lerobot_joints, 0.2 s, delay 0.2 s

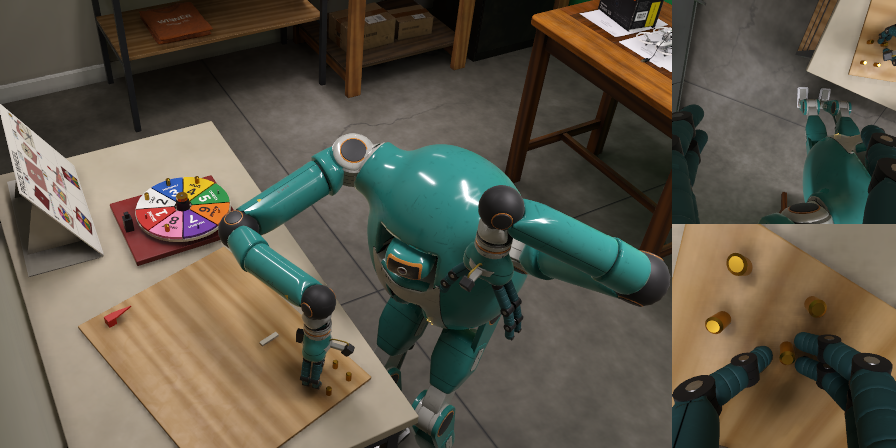R joints 89 36 -66 106 76 -94 61, 426 -13 29, 3 1 -100, 90 42 3, 18, tips 0 -18 146, 12 17 147, -12 17 147. L joints 158 93 -93 108 -48 115 -35, 330 291 411, 0 0 -100, 0 -100 0, 126, tips 0 75 145, 12 -74 147, -12 -74 147. Torso joints 434. Base. Camera 1204 700 1426, -56 -49 -67, -67 74 3
{"right_j1.pos": 89.5, "right_j2.pos": 36.3, "right_j3.pos": -66.3, "right_j4.pos": 105.9, "right_j5.pos": 76.0, "right_j6.pos": -94.0, "right_j7.pos": 61.1, "right_grip.pos": 14, "right_thumb_x.pos": 0.0, "right_thumb_y.pos": -18.4, "right_thumb_z.pos": 145.9, "right_index_x.pos": 11.5, "right_index_y.pos": 16.7, "right_index_z.pos": 146.8, "right_middle_x.pos": -11.5, "right_middle_y.pos": 16.8, "right_middle_z.pos": 146.9, "left_j1.pos": 158.0, "left_j2.pos": 92.5, "left_j3.pos": -92.6, "left_j4.pos": 108.0, "left_j5.pos": -47.6, "left_j6.pos": 114.8, "left_j7.pos": -35.2, "left_grip.pos": 100, "left_thumb_x.pos": 0.0, "left_thumb_y.pos": 75.1, "left_thumb_z.pos": 145.4, "left_index_x.pos": 11.5, "left_index_y.pos": -74.0, "left_index_z.pos": 146.6, "left_middle_x.pos": -11.5, "left_middle_y.pos": -74.0, "left_middle_z.pos": 146.5, "t1.pos": 434.3, "forward.pos": 0.0, "left.pos": 0.0, "turn_left.pos": 0.0}

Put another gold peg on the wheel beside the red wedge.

{"right_j1.pos": 89.5, "right_j2.pos": 36.3, "right_j3.pos": -66.2, "right_j4.pos": 105.9, "right_j5.pos": 76.0, "right_j6.pos": -94.0, "right_j7.pos": 61.2, "right_grip.pos": 3, "right_thumb_x.pos": 0.0, "right_thumb_y.pos": -10.1, "right_thumb_z.pos": 145.9, "right_index_x.pos": 11.5, "right_index_y.pos": 8.9, "right_index_z.pos": 146.9, "right_middle_x.pos": -11.5, "right_middle_y.pos": 8.7, "right_middle_z.pos": 147.0, "left_j1.pos": 158.0, "left_j2.pos": 92.5, "left_j3.pos": -92.6, "left_j4.pos": 108.0, "left_j5.pos": -47.6, "left_j6.pos": 114.8, "left_j7.pos": -35.2, "left_grip.pos": 100, "left_thumb_x.pos": 0.0, "left_thumb_y.pos": 75.1, "left_thumb_z.pos": 145.4, "left_index_x.pos": 11.5, "left_index_y.pos": -74.0, "left_index_z.pos": 146.6, "left_middle_x.pos": -11.5, "left_middle_y.pos": -74.0, "left_middle_z.pos": 146.5, "t1.pos": 434.3, "forward.pos": 0.1, "left.pos": -0.2, "turn_left.pos": 0.0}
